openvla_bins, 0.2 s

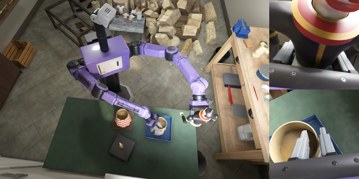R 189 299 1119, 60 70 39, -52 71 -47, 26. L 381 183 867, 2 99 10, -100 3 -4, 72. Base. Camera 1277, 3 -44 -90

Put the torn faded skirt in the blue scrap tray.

128 128 128 128 128 128 70 128 128 128 128 128 128 168 128 128 128
